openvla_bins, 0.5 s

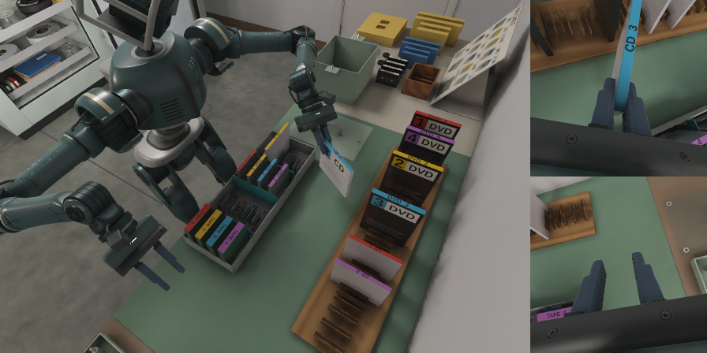R -187 198 620, 63 72 28, -57 68 -46, 31. L 182 -82 921, 37 92 15, -89 39 -22, 10. Base. Camera 892, -7 -60 -79

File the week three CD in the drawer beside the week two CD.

128 128 128 128 128 128 72 106 91 143 133 171 183 0 128 128 128
